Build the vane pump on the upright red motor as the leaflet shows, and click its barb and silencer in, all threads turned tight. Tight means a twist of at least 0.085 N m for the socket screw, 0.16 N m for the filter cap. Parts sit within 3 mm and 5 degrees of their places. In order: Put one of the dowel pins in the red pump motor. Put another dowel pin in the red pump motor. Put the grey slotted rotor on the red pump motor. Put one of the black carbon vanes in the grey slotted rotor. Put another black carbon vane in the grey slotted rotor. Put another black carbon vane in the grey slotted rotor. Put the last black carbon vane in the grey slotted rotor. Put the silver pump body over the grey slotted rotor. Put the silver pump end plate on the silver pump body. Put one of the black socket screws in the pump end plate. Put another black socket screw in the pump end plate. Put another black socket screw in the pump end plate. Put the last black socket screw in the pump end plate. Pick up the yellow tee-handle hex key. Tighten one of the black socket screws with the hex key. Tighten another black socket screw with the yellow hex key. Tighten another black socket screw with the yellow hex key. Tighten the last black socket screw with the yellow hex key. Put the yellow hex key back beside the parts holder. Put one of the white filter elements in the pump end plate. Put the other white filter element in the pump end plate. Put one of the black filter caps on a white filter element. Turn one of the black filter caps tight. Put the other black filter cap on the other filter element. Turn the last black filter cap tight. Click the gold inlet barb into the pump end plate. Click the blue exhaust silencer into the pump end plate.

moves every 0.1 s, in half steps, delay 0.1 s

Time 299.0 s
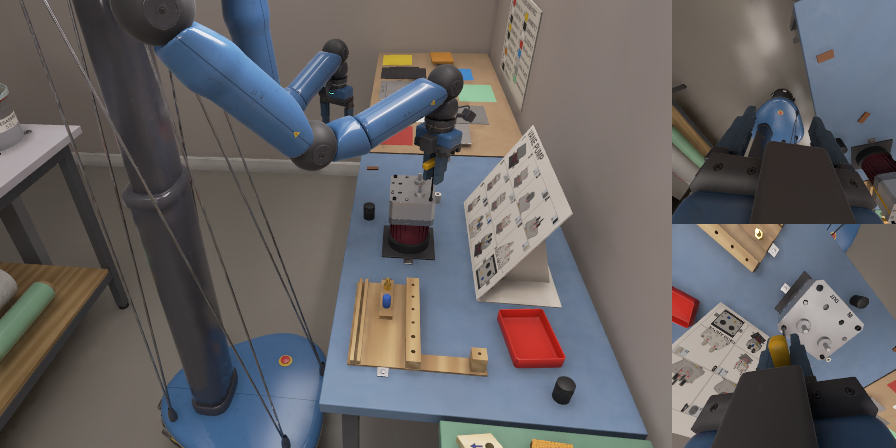C536 R550650492498600500433499574019e482607455 L493666604500600500582500442077e449627541

R500494500500406500500
R500498500500390500500
R500500500500388500500
R500500500500386500500
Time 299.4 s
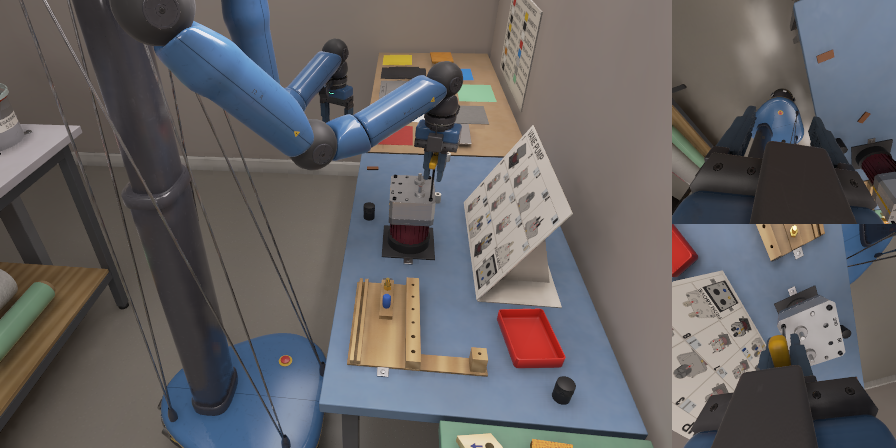C536 R550648492499600499403499524019e482607455 L493666604500600500582500442077e449627541

R500500500500386500500
R500500500500388500500
R498498500500388502500
R498498500500386502500
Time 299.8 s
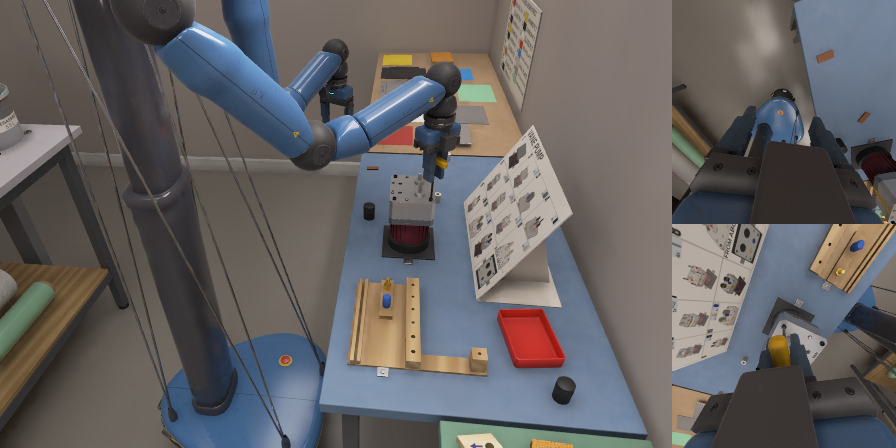C536 R551649492500600498419499441019e482607455 L493666604500600500582500442077e449627541

R500498500500386500500
R500500498500386500500
R500500500500386500500
R500500500500386500500
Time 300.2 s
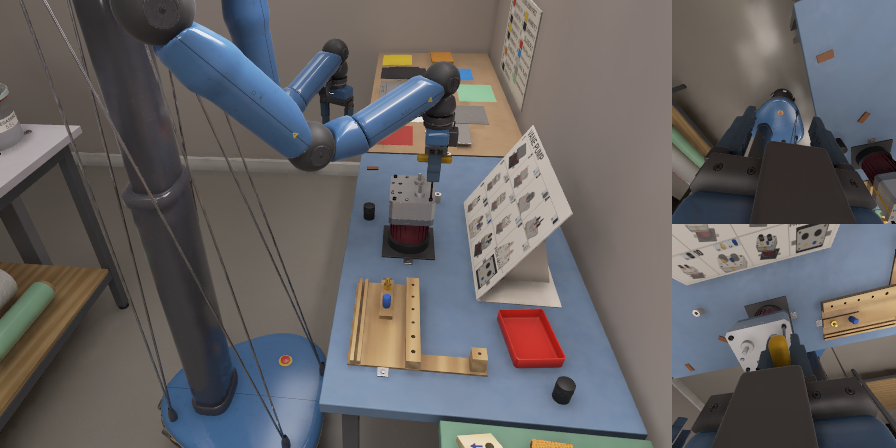C536 R550648492501600499494499400019e481607455 L493666604500600500582500442077e449627541

R500500500500386500500
R500500498500388502500
R500498500500388502500
R500498500500386500500
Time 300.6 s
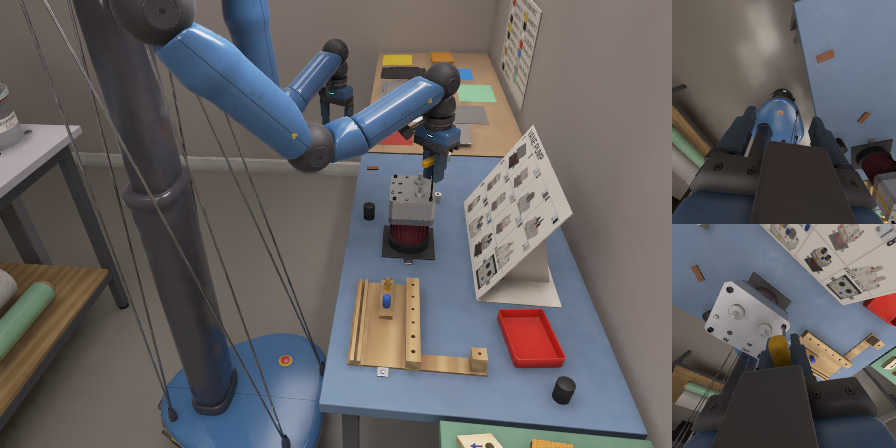C536 R551649492501600500572499431019e481608454 L493666604500600500582500442077e449627541

R498500500500386500500
R498500500500386500500
R500498500502386500500
R500498500502386500500
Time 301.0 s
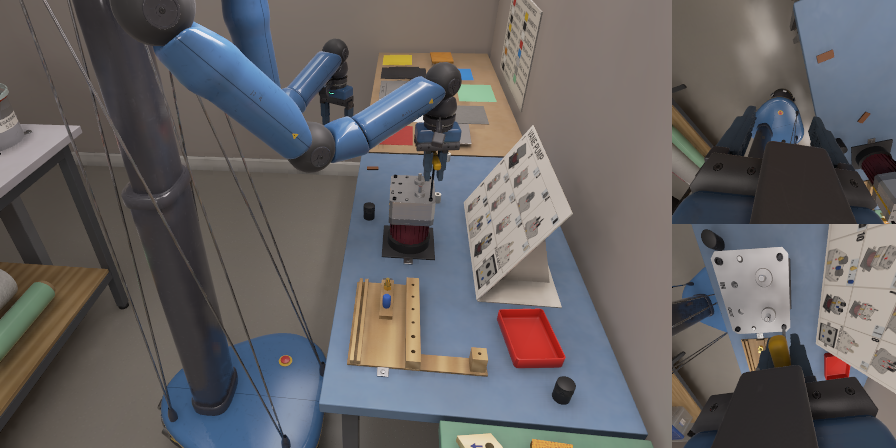C536 R550649492500600501599500512019e481608454 L493666604500600500582500442077e449627541

R500500498500386500500
R500500498500386500500
R500502500500396500500
R500504500500436500500
